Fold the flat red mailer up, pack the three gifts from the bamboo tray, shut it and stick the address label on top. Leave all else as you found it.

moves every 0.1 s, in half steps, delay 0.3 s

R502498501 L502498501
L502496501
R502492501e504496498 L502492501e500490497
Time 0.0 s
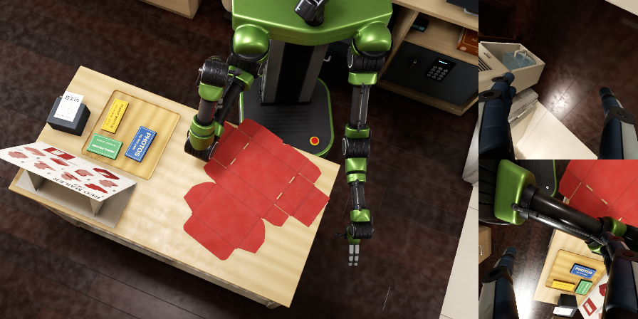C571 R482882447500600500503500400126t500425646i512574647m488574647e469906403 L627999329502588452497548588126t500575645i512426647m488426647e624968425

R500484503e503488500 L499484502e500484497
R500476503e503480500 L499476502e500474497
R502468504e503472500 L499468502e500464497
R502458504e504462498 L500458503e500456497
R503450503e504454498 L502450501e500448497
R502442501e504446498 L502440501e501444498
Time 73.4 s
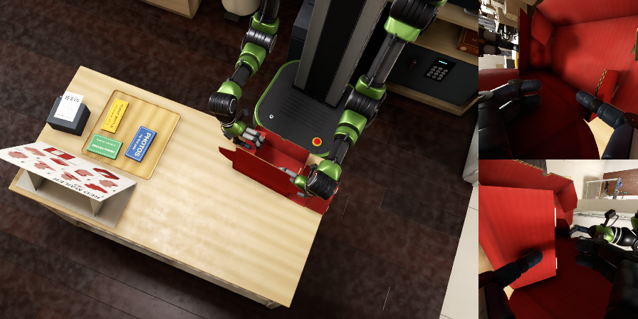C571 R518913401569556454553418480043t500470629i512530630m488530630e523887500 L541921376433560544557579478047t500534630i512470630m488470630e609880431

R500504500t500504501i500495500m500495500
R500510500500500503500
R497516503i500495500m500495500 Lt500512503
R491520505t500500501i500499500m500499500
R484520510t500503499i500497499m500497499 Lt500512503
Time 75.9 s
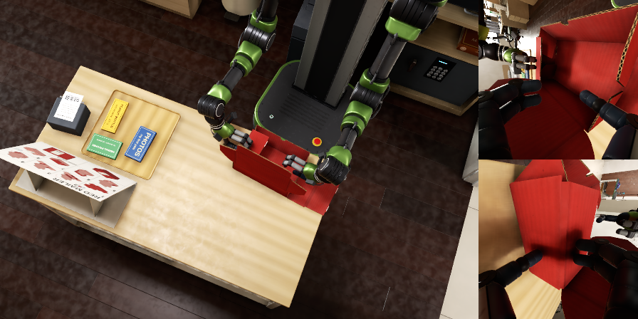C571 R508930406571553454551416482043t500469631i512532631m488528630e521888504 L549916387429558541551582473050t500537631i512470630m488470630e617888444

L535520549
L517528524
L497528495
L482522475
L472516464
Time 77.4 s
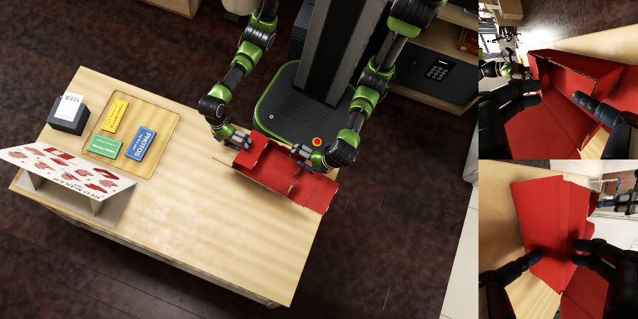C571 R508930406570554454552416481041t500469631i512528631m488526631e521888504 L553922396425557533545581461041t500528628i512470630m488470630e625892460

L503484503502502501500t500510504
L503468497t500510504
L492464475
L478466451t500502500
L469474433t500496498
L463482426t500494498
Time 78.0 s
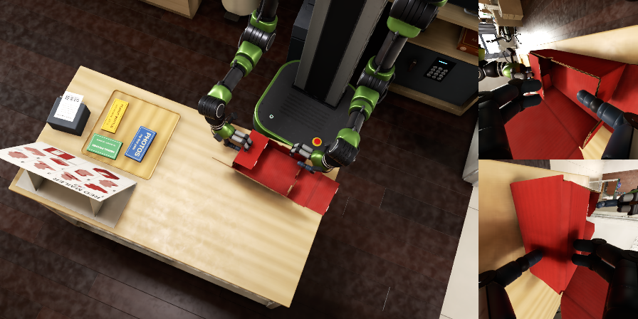C571 R508930406571554454552416481041t500469631i512529631m488526631e521888503 L554920395425558533545580461050t500536631i512470630m488470630e624892460

L461490424
L459498423
L459504423
L463510428
L475520451
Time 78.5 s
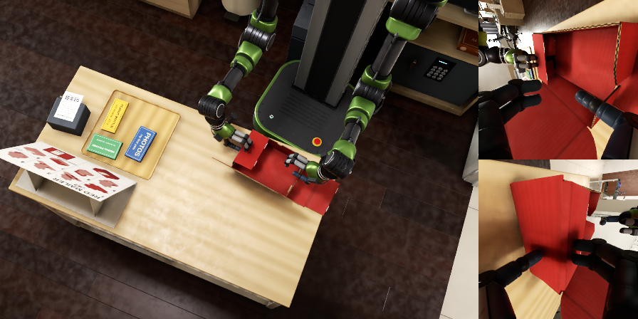C571 R508930406570554454552416481041t500469631i512528631m488526631e521888504 L547916383425557534544581462046t500532630i512470630m488470630e619889448

L488528480
L501532511
L508528532
L504526537
R502506501502500504500 L499526533
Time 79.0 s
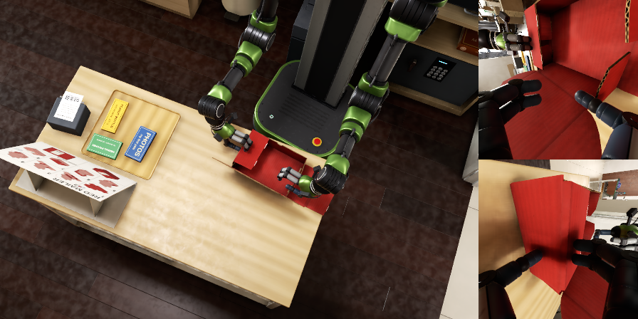C571 R508930406571554454552416481041t500469631i512528631m488526631e521888504 L542919372425557534544581462045t500532630i512470630m488470630e613884437

R504508501509502515500 Lt500505501
R506510499516504528500 L496516512t500507502
R508512496522504539500t500501500i500497499 Lt500509503
R508512496524506543500t500502499i500497499m500496499 L499510504t500510503
R508514494526506544500i500497499m500495499 Lt500512504
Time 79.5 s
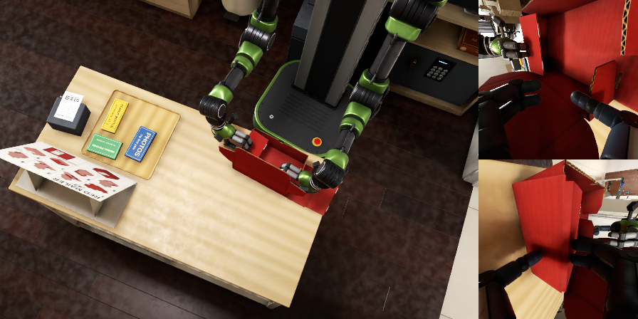C571 R508931406568557454554419479039t500469631i512526631m488524630e521888504 L542922377425558533545580461039t500526627i512470630m488470630e615886442

R507516495526506547500t500505496i500494499m500492499 Lt500513504
R505520497526506547500t500505496i500493499 Lt500514504
R504520498524504540500t500505497m500492498 Lt500514504
R498500499498500499500i500493499m500491498 L498500499500500500500t500515504
R497500500m500492499 L498502499t500515504
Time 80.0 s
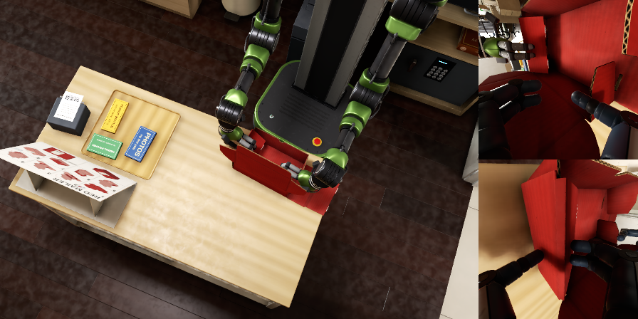C571 R509933406547580463573441466034t500472629i512524629m488522630e525888501 L542922378426558532546580461040t500527627i512470630m488470630e615887442

R496502502491498482500 Lt500514504
Rm500492498
hold
Rm500492497 Lt500510503
R497504500500500503500
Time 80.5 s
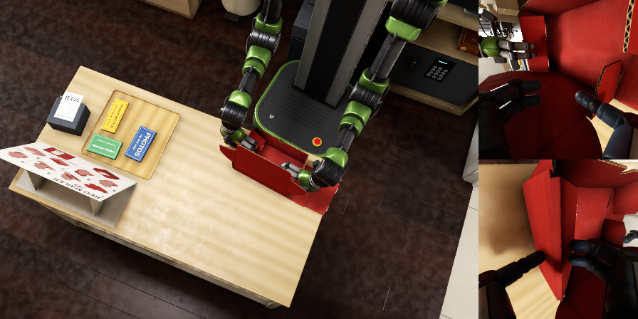C571 R509933406545582465575444465031t500474627i512523631m488521631e526888500 L542921377426560531547579460046t500533629i512470630m488470630e615887442

R497508500505502509500 L499514502503502505500
R499512502509504518500 L497518503505502507500t500509503
R500518500514504524500 L497524503506502508500
R500520500514504524500m500492497 L497526503506502508500t500509502
R499522502512502517500
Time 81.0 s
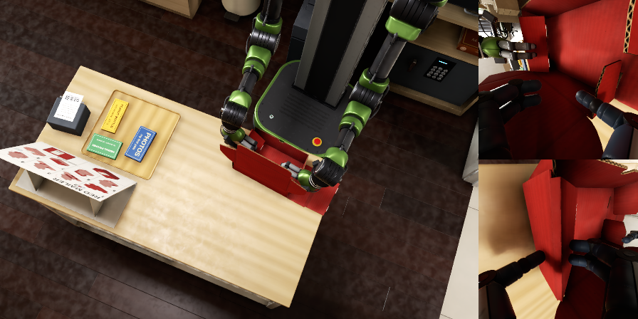C571 R509933406544583465576445464031t500474627i512523630m488521631e526888500 L542921377426559532546579460046t500533630i512470630m488470630e615887442

Rm500493499 L497524503506502505500
Ri500495500
Lt500514504
L496520505506502505500t500515504
Lt500516505
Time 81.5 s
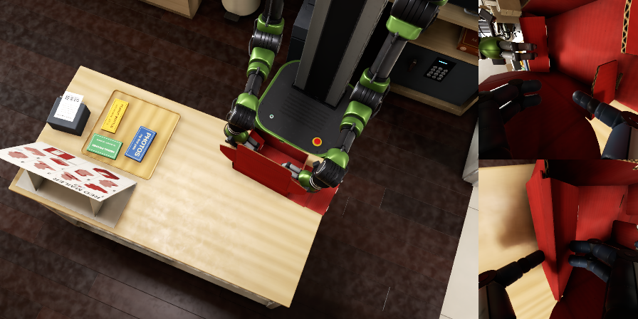C571 R510934406534589469581456460031t500474628i512523628m488521629e528887498 L542922377425558532545580460042t500529628i512470630m488470630e615886442

Lt500517505
hold
R496524502505502504500 Lt500518505
R494532501508502509500 Lt500518504
R493538502510502513500 Lt500519504
R489540504510502513500 Lt500519504
R488538506508502512500 Lt500519504
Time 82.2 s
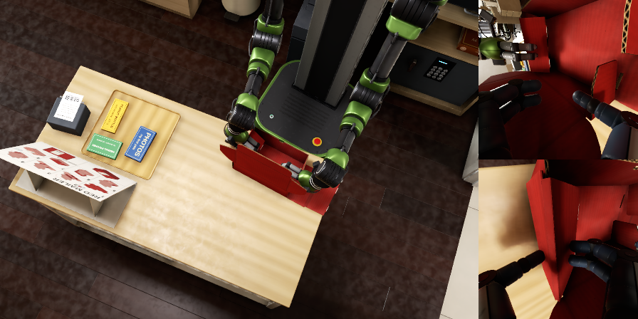C571 R509934406533589470581456460031t500474628i512523628m488521629e528887497 L542922377425558533544580460042t500529629i512470630m488470630e615886442

R487538507508502509500t500499501i500495502m500494502
R487538507t500498501i500495502 Lt500519504
R487538507
R488538506506502505500
R491538505508502506500
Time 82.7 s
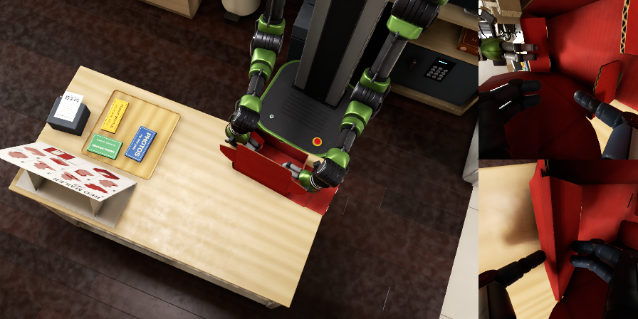C571 R509934406528592472583462459033t500475627i512526627m488524628e528886496 L542922377425558533544580460044t500531629i512470630m488470630e615886442

R491540505510502510500
R492544504513504519500m500491501
R492550504518504525500
R491556505522506533500
R489558507525506539500 Lt500519503
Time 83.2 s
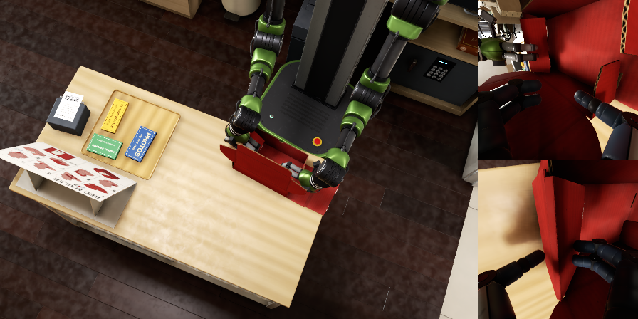C571 R508934406526593473584464458037t500473628i512528628m488526628e528886496 L542921377425558533544580460045t500531630i512470630m488470630e615886442

R488558508527506543500
R487560510528506541500
R491506495498500496500 L492506494501500498500
R490506497493498484500i500493506 Lt500517503
Rm500494506
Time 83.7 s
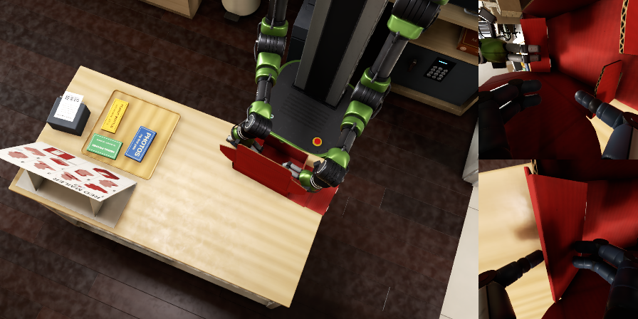C571 R509935405511597480587481454037t500473628i512529626m488526625e531885491 L543921377425558532544580459045t500532630i512470630m488470630e615886441

Lt500514503
Lt500511502
Lt500510502
Lt500508502
Lt500507502
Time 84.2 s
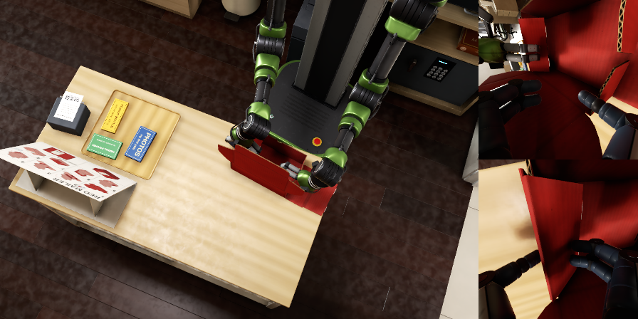C571 R508934405512597481587481454036t500471629i512525629m488522629e531885492 L541921377427560532546578459050t500537631i512470630m488470630e614886441

Rt500503499m500496501 Lt500506502
R493508505496500492500 L496516505t500505501
R487498513487498474500 L495520506506500505500t500505501
R482488516477496455500 L494526508508500506500t500504501
R483482517470494442500 L494530511509500508500
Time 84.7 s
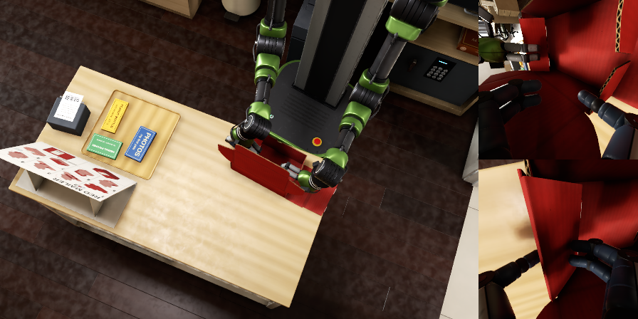C571 R508934405511597481587481454036t500470629i512524629m488521629e531885492 L542921376426559532546579459050t500537631i512470630m488470630e614886441

R486480514465492435500 L494528511509500508500
R490484510462492433500 L497526510
R491488505461492434500t500501500i500497499m500495498 Lt500513504
R492494504462494438500 Lt500515504
R492498504467494445500t500502500i500497500m500495499 Lt500516505
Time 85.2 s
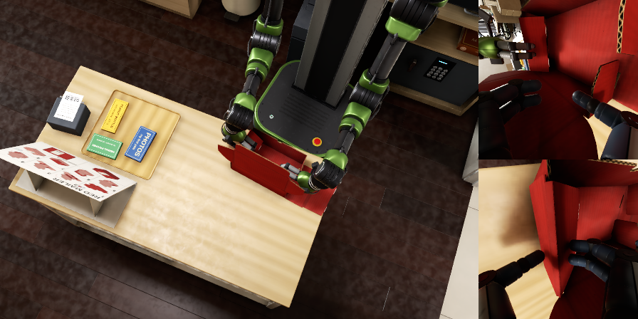C571 R507932406537587469579452461031t500473628i512522630m488520631e526887498 L541922377425557533544581461041t500528628i512470630m488470630e614886441

R492502504472496452500t500503499i500497499 Lt500518505
R492506504479496465500t500503499i500496499m500495499 Lt500519505
R495514503486498479500t500504499i500495499m500494498 L500522510t500520505
R496514502m500493497 Lt500521505
Ri500493497m500492496 Lt500522505
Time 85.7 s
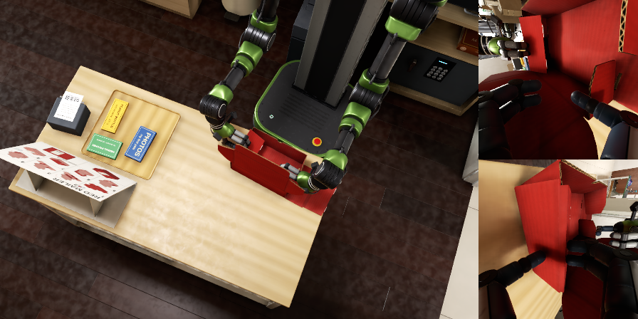C571 R506930407568557454554418479027t500475628i512520630m488517631e521888503 L541922377425557533544581461039t500526628i512470630m488470630e614886441

R500500500500500500500t500502500m500491495 L500502500500500500500t500522505
R501500498t500502500i500491496m500490495 Lt500523505
Ri500490496m500489495 L498504499t500522505
Rt500504499i500491496
Rt500501500i500494497m500492496 Lt500516503
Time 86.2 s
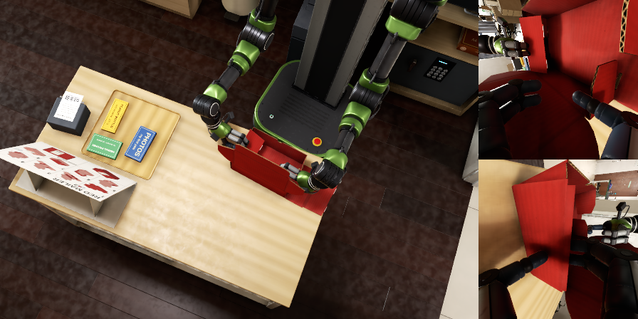C571 R506931407573548452547413485026t500477627i512521631m488519632e519888504 L541922377425558532544580460042t500529628i512470630m488470630e614886441

Rt500499501i500496498m500494497 Lt500514502
R500508500 L499518502506502505500t500513502
R498518499498500496500 L501530506509502508500t500512502
R500526500499500494500 L499536507511502509500t500511502
R500530500 Lt500511502
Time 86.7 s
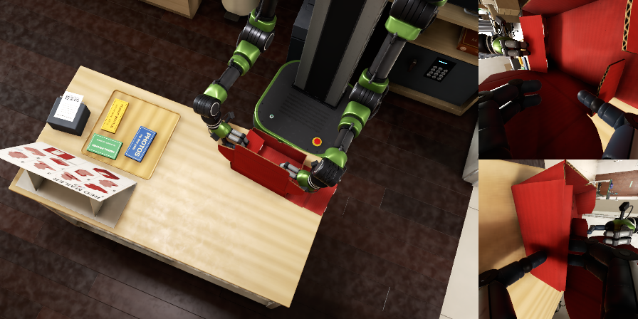C571 R506930407573549452547413484026t500476627i512520631m488518632e519888504 L541921377426559531546579460049t500536631i512470630m488470630e614886441

R500528500t500500501i500493497 Lt500512503
Rt500502500i500493498
R500522500i500491498
Rt500502499 Lt500517504
Rt500502499i500489497m500488496 Lt500518504
